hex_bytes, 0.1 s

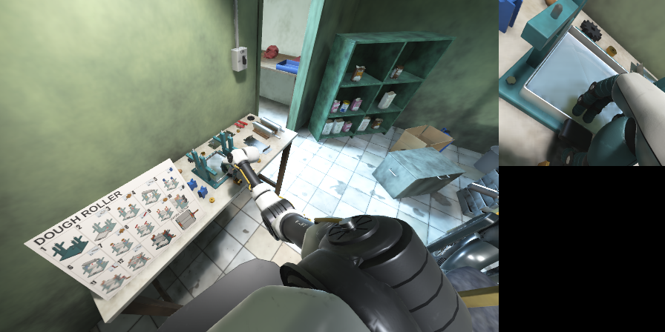R -107 683 584, -7 100 4, -80 -8 59, 39, tips 16 19 124, 24 73 125, 7 73 125, -10 42 59, -22 40 54. Base. Head -34 47. Camera 720, 0 73 68, 100 0 0

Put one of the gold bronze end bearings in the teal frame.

8038027CC8008008009B77F38078008008008008008008008007FF81B8017FC813800800800800800
